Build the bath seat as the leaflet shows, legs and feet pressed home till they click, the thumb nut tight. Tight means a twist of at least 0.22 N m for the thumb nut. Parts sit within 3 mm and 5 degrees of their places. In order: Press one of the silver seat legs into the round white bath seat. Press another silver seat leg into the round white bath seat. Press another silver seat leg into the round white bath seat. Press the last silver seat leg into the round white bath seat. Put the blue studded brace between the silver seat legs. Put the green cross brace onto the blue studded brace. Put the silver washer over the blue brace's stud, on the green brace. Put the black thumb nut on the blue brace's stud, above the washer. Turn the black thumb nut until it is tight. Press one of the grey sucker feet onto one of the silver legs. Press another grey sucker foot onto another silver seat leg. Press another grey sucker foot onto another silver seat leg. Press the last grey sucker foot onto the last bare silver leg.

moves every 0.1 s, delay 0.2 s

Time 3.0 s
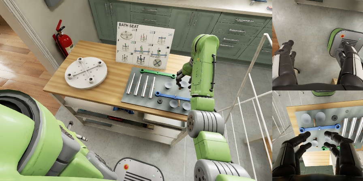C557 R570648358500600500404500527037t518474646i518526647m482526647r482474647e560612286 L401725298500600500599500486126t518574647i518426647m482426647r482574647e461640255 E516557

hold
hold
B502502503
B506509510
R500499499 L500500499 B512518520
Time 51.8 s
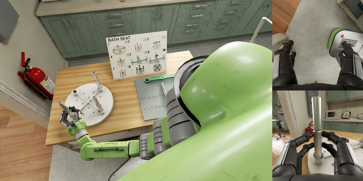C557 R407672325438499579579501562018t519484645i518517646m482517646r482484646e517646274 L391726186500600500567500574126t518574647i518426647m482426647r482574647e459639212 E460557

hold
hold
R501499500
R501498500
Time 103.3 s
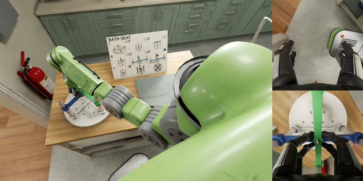C558 R425659350501600500444500417019t519484646i518519647m482518647r482484646e486609306 L391725185500600500567500574126t518574647i518426647m482426647r482574647e462644212 E460557

Ri500506499
Ri500503500m500503500r500496501
hold
Rm500499500
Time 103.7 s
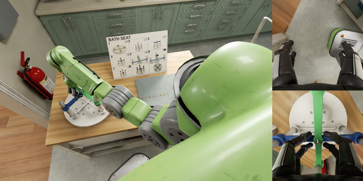C558 R425659350501600500444500417034t519476646i518525646m482526646r482476646e486608306 L391725185500600500567500574126t518574647i518426647m482426647r482574647e461644212 E460557

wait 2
R502494499
R501488499
R501476499
R501466500
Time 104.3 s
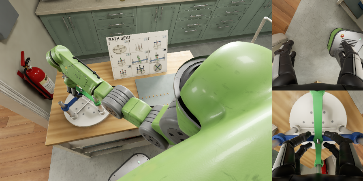C558 R425657350501600500444500417034t519475646i518526646m482525646r482475647e486608306 L391725185500600500567500574126t518574647i518426647m482426647r482574647e461644212 E460557

R501461500
R501463499
R501471499
R501481500
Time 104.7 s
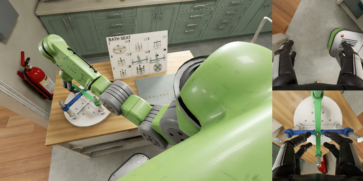C558 R425644350500600500444500417034t519475646i518526646m482525646r482475647e485602307 L391725185500600500567500574126t518574647i518426647m482426647r482574647e461644212 E460557

R501491500
hold
hold
hold
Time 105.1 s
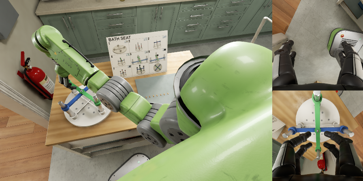C558 R424637350501600500444500417034t519475646i518526646m482525646r482475647e485596307 L391725185500600500567500574126t518574647i518426647m482426647r482574647e461644212 E460557

Rt500497501i500502501m500503501r500497501
Rt500485505i500514504m500514504r500486504
Rt500468505i500531504m500532504r500468504
Rt500462501i500540500m500541500r500459500
Rt500468496i500534496m500535496r500465496
Rt500481495
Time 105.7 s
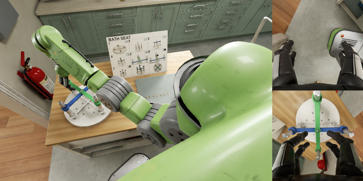C558 R424637350501600500444500417064t519459651i518539651m482539650r482461651e485596307 L391725185500600500567500574126t518574647i518426647m482426647r482574647e461644212 E460557

Rt500491497i500509497
hold
hold
hold
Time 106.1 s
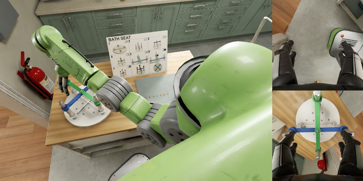C558 R424637350501600500444500417126t519427647i518572647m482573647r482427647e485596307 L391725185500600500567500574126t518574647i518426647m482426647r482574647e461644212 E460557

R508499502500498500500t500509500i500494500m500494500r500505500
R516499505500495500500t500513500i500489500m500488500r500511500
R529498510501490500500t500512500i500488500m500488500r500511500
R541497515501485499500t500508500i500489500m500489500r500510499
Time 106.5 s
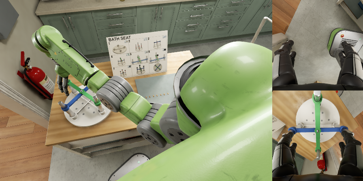C558 R425637350501600500445500417126t519428647i518572647m482572647r482428647e485596307 L391725185500600500567500574126t518574647i518426647m482426647r482574647e462644212 E460557

R552497519501480499500t500506500i500489500m500489500r500510499
R559498521501478499500t500504500i500489500m500488500r500510500
R562501520501479499500t500505500i500489500m500489500r500511500
R562505518500481499500t500506500i500489497m500488496r500512498e532505495
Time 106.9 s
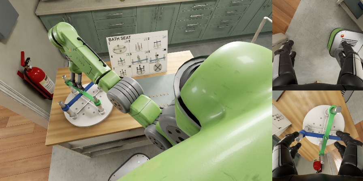C558 R440637356501600501462502407099t519442647i518557647m482557647r482442647e495596306 L391725185500600500567500574126t518574647i518426647m482426647r482574647e461644212 E460557

R562510514499483499500t500508500i500489493m500488492r500511495e530514495 Le500500500
R563514511498486499500t500508500i500488487m500487487r500512489e528519495 Le500499500
R563517509498488500500t500509497i500488487m500489488r500513486e527517492
R563519508498489500500t500509493i500489491m500490492r500511489e525517493 Le500500500
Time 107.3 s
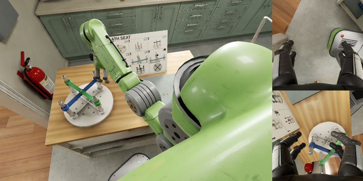C558 R465638364500600502489502401077t519449647i518542644m482541643r482457645e509599304 L391725185500600500567500574126t518574647i518426647m482426647r482574647e461644212 E460557

R563520508497490500500t500509490i500490496m500490496r500510494e523513493
R562520508497490500500t500510487i500491498m500491498r500509498e521513496 Le500498500
R562520508498489500500t500510490i500494499m500494499r500505499e519511496
R562520507498489500500t500509494i500496500m500497500r500505500e518508497
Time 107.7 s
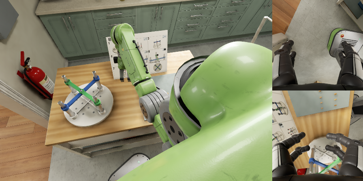C558 R494647368499600498508498400047t519463638i518526631m482526631r482473631e522607300 L391724185500600500567500574126t518574647i518426647m482426647r482574647e461643212 E460557

R562519507498490500500t500507498e517505501
R561519506498490500500t500505500
R559519502498489500500t500505500
R555519495499489500500t500504500i500498499m500498499r500502499
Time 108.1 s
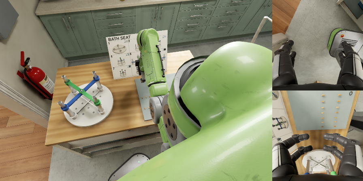C558 R516654371498600495521496402032t519473630i518521631m482521630r482478630e528609300 L391724185500600500567500574126t518574647i518426647m482426647r482574647e461643211 E460557

R546519482500489500500t500506498i500494497m500494497r500506497
R537519467502489499500t500501500i500499500m500499500r500501500e505515468 Le500499500
R529518453503488499500i500502501m500502501r500498501e500517452
R523518444503487499500e495516444 Le500500500
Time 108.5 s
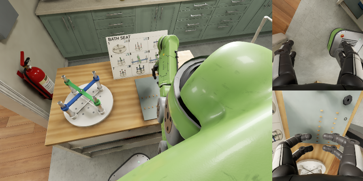C558 R538662369498600493536494407024t519479630i518519630m482519630r482481629e533611297 L391724185500600500567500574126t518574647i518426647m482426647r482574647e461643211 E460557

R521518441503487499500e491515443 Le500499500
R519519444503488499500
R516520454502491500500
R512519465501493500500e487510470 Le500499500
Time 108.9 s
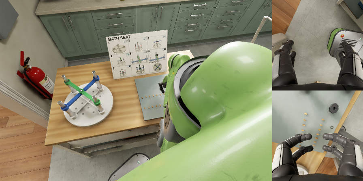C557 R549669348499600498552498415026t519479630i518521630m482521630r482480630e532618276 L391724185500600500567500574126t518574647i518426647m482426647r482574647e461643212 E460557

R508515479500496500500e492512484 Le500498500
R504511491499498499500e496509493 Le500498500
R502506498499499499500
hold
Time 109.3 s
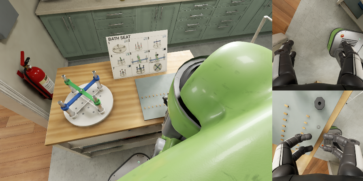C557 R555677333499600501561501421026t519479630i518521631m482521630r482479630e527623262 L391724185500600500567500574126t518574647i518426647m482426647r482574647e461642212 E460557

hold
hold
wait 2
R499500500
hold
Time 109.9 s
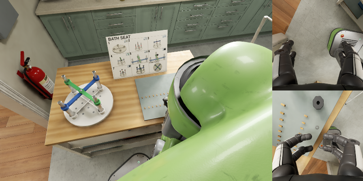C557 R555678333500600500562500421026t519479630i518521631m482521630r482479630e527623262 L391724185500600500567500574126t518574647i518426647m482426647r482574647e461642212 E460557

hold
hold
R500504499
R500509500
R500516500
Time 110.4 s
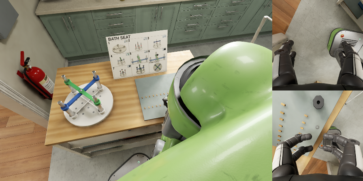C558 R555678333500600500562500421026t519479630i518521631m482521630r482479630e527623262 L391724185500600500567500574126t518574647i518426647m482426647r482574647e461642212 E460557

R500522500
R500529500
R501531500
R501527500501500500500
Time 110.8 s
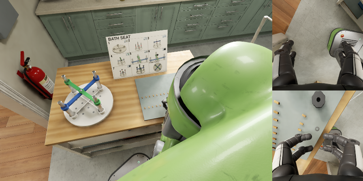C557 R555686332500600499562500421026t519479630i518521631m482521630r482479630e527625261 L391724185500600500567500574126t518574647i518426647m482426647r482574647e461642212 E460557

R500522500
R500514500
R500509499
R500504499
